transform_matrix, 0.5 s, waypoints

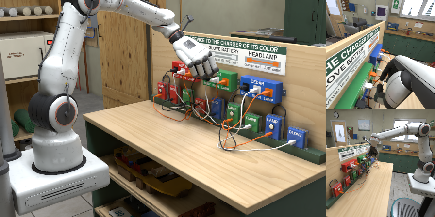R 715 20 226, 45 3 -89, -5 -100 -5, 3, tips 25 49 155, 26 84 157, 9 62 106, -14 57 94, -31 56 84. Base. Camera -312 -1111 570, 55 78 -30, 81 -58 -2
matrix: 0.893 -0.047 0.448 0.715 -0.066 -0.997 0.027 0.020 0.445 -0.054 -0.894 0.226; gripper: 0.003; thumb: 0.025 0.049 0.155; index: 0.026 0.084 0.157; middle: 0.009 0.062 0.106; ring: -0.014 0.057 0.094; little: -0.031 0.056 0.084
base: 0.000 0.000 0.000

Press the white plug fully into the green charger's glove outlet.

matrix: 0.894 -0.039 0.447 0.718 -0.058 -0.998 0.029 0.029 0.445 -0.052 -0.894 0.222; gripper: 0.002; index: 0.025 0.084 0.157; ring: -0.014 0.057 0.093; little: -0.030 0.056 0.084
